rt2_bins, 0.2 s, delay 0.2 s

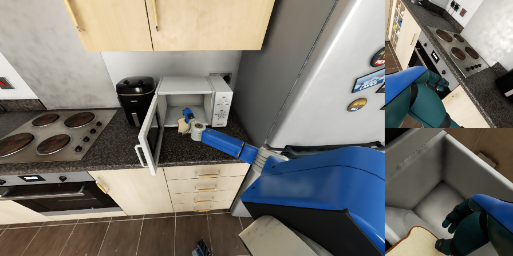R 749 -329 84, 73 -17 -66, 65 -15 75, 23, tips 15 28 125, 21 66 125, 4 66 125. L 390 352 188, 44 -82 -36, -76 -56 34, 96, tips 15 12 123, 21 -106 124, 4 -106 125. Base. Head -29 39. Camera 128 -41 550, 68 -37 -63, -48 -88 0

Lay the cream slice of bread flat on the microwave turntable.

0 135 125 129 128 128 128 192 128 128 128 128 128 128 128 128 128 128 128 128 128 128 128 0 128 128 128 128 128 128 128 128 128 128 128 128 128 128
